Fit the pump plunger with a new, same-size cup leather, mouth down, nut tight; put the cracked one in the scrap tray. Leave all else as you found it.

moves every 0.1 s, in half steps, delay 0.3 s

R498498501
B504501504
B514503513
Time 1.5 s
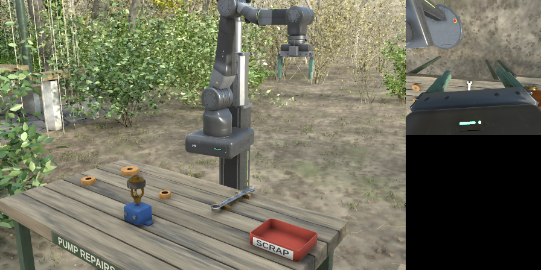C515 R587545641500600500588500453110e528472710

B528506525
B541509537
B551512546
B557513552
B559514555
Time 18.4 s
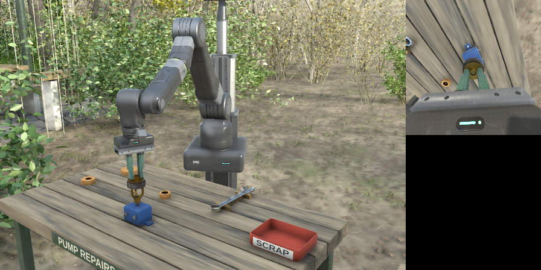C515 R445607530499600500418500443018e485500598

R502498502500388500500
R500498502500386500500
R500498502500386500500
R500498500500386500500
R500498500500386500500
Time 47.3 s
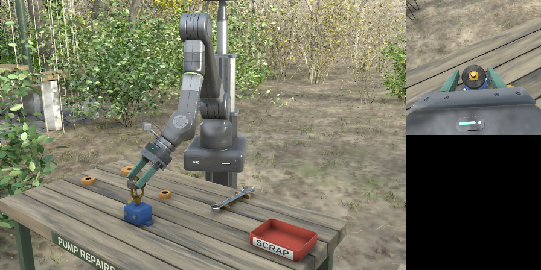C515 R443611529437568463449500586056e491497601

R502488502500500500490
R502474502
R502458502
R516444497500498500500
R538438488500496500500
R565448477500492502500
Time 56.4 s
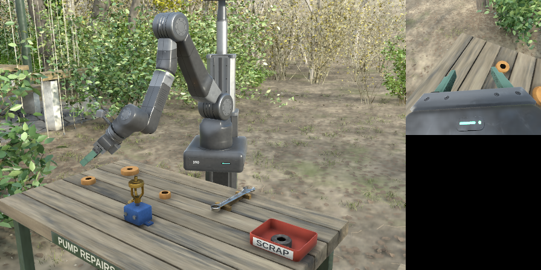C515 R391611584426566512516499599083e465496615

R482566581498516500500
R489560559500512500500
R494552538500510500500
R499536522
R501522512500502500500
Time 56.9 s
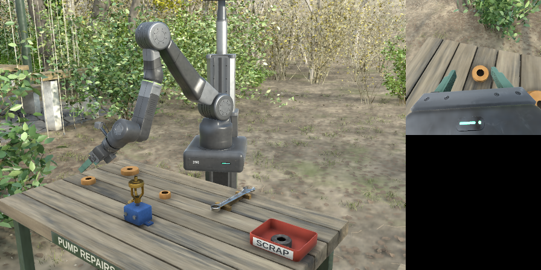C515 R384628607429566524533500595083e449505618

R502510506
hold
hold
hold
hold
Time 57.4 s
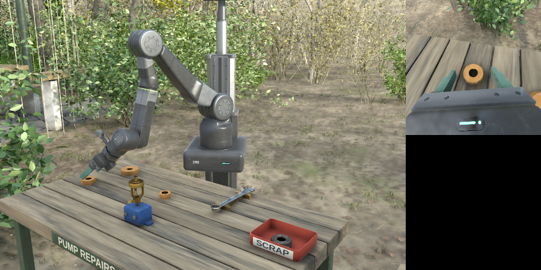C515 R383634611430566526535500594083e444509617

hold
R504498500
R506498500
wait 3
R500502502
R496506502
R492512502
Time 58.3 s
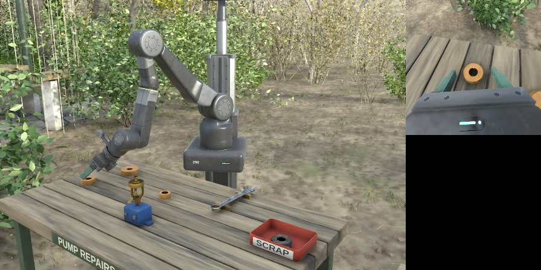C515 R384634610430566526535500594083e445509617

R490518504
R488522507
R488522507500500502500
R492514504
R496508502
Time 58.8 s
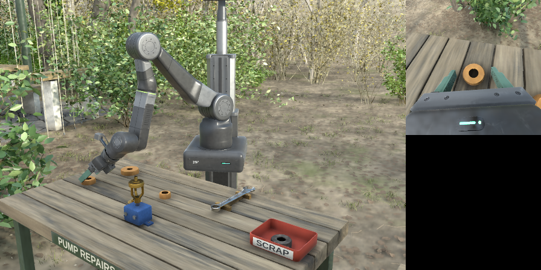C515 R381638611430566526535500594083e441513616

R498502502
hold
hold
hold
hold
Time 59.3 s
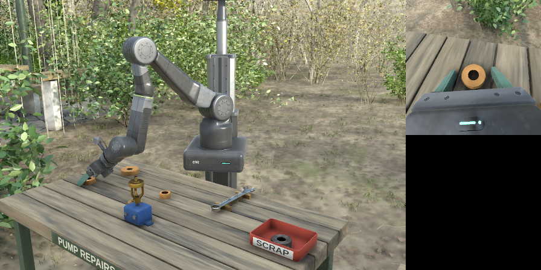C515 R379641611429566526535500594083e439515616

R502498500500500500465
hold
hold
R502498502
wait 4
R502496502500500500494
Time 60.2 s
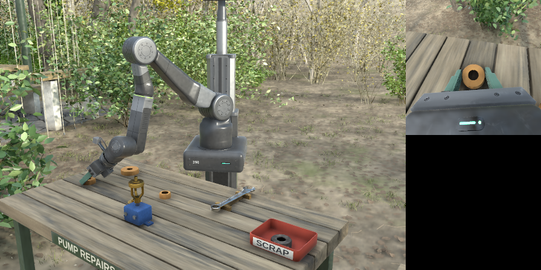C515 R379641611429566526535500594053e439515616

R502494502
R502486500
R504478498
R512462489500496500500
R523444473500492500500
R538432452500484500500
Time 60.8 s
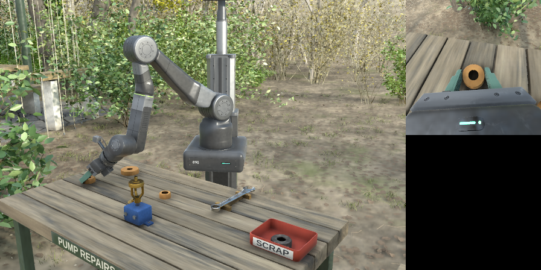C515 R380638611429566526535500594052e440513617

R555428431500478498500
R564428417500474498500
R568434411500470498500
R570440411500468500500
R572444409500468500500
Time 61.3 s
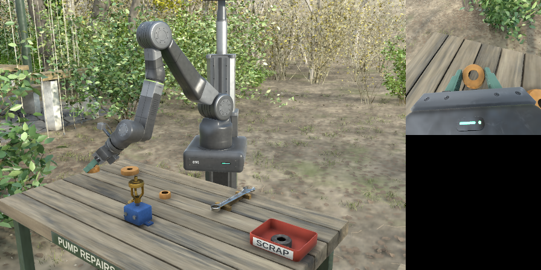C515 R391621596427567514519500598052e457499617

R576448404500468500500
R576452402500468500500
R576456402498466498500
R578460402498466498500
R580464402500466500500
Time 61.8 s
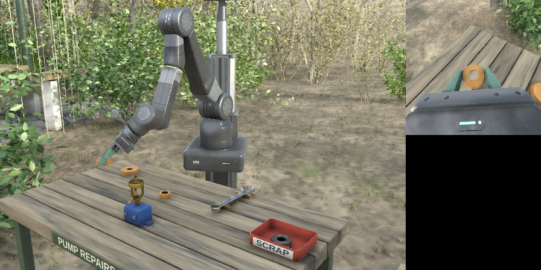C515 R410606570426567493489499599052e477490616

R580470400500464502500
R578478402498466502500
R572488411498468500500
R563502423498472500500
R547514442498478500500
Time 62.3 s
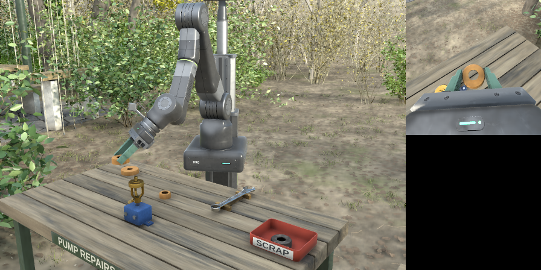C515 R432598543432566469458499591052e489487614

R532520462500486500500
R519518479500492500500
R510512492498496500500
R502504500
hold
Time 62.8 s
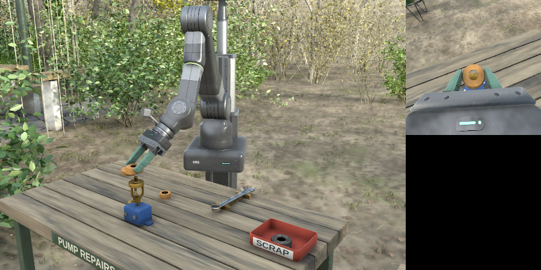C515 R443601529438566458443499582052e492491608

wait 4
R500498502
hold
hold
R500500502
R500504502
R500508504
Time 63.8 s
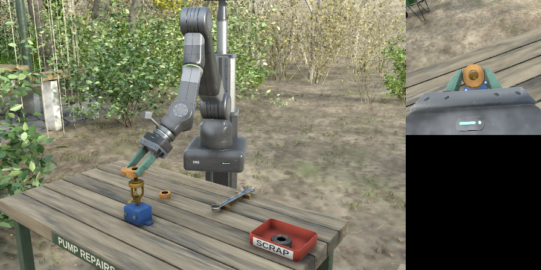C515 R443602528439566457442500582052e491491607

R500512504
R500516502
R500518502
R500520502
R500522502
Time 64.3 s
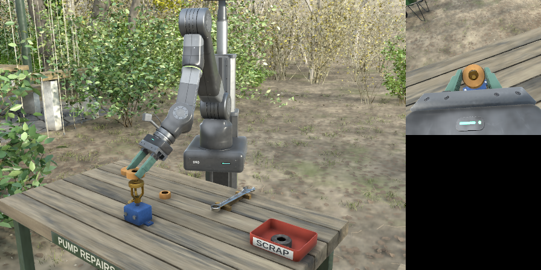C515 R443605529438566457442500582052e490493606

R500520502
R500516502
R500512502
R500506502500500500522
R502502502
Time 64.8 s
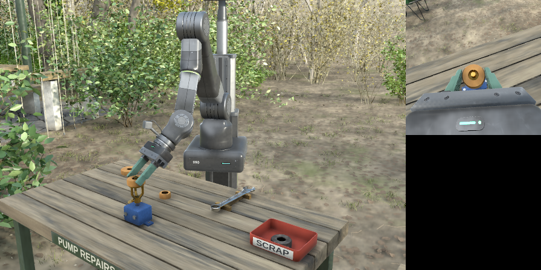C515 R443611529438566457442500582053e488496602

hold
hold
hold
hold
R500498502
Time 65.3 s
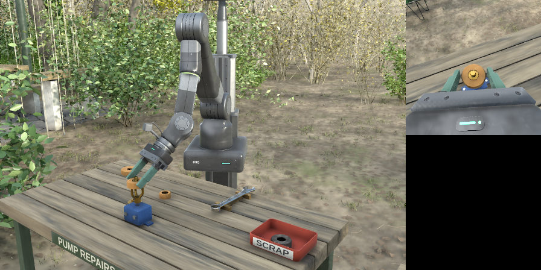C515 R443612529438566457442500582075e488496602

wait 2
R502494502
R504488504
R508478508
R508468510
R507452512502502500500
R503440516506506500500
